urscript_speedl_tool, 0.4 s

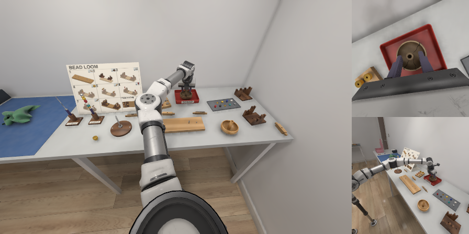R 77 451 756, 5 89 46, 100 -1 -9, 42. Camera 519, 0 69 72, 100 0 0

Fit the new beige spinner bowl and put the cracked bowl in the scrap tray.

speedl(in_tool([-0.045, 0.041, -0.203, -0.04, -0.02, 0.08]), a=5)
rq_move(157)
